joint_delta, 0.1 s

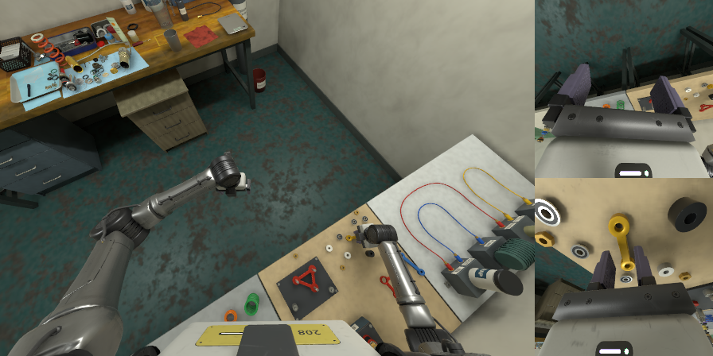R joints -19 29 1 91 30 -72 83, 262 -438 43, 0 0 -100, -99 -10 0, 32. L joints 40 31 -63 108 49 -98 64, 432 121 266, 0 0 -100, 0 -100 0, 94. Torso joints 664. Base. Camera 216 -1 927, 37 0 -93, -1 -100 0

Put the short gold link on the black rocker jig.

R514490489457495530493477 L501500500501501499500500 B500500500
